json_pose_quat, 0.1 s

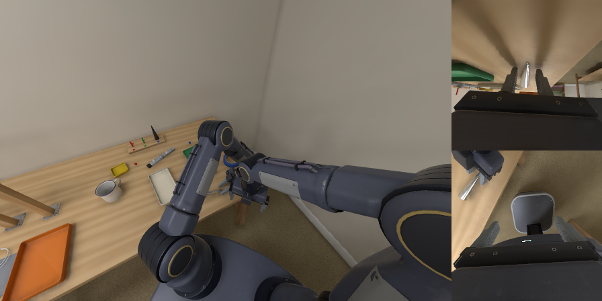R 305 49 192, 0 0 -100, 0 -100 0, 110. L 404 199 18, -45 55 -71, -78 -63 1, 35. Base. Camera 47 31 754, 63 26 -74, 38 -93 0
{"right": {"position": [0.305, 0.049, 0.192], "rotation": [0.001, 1.000, 0.000, -0.001], "gripper": 0.110}, "left": {"position": [0.404, 0.199, 0.018], "rotation": [0.162, -0.833, 0.401, 0.346], "gripper": 0.035}, "base": [0.000, 0.000, 0.000]}

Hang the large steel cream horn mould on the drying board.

{"right": {"rotation": [0.000, 1.000, 0.000, -0.001]}, "left": {"gripper": 0.000}}
